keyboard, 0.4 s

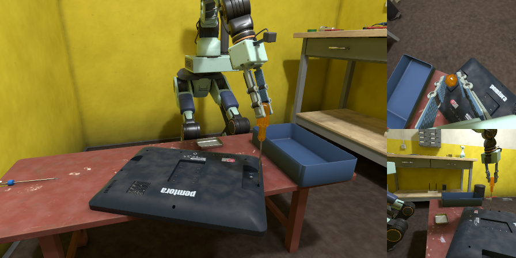R 189 181 627, 26 92 -30, -67 -5 -74, 32. Camera 443, 0 36 93, 100 1 0

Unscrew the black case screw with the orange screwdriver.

> d2 w8 i6 e1 j10 x32
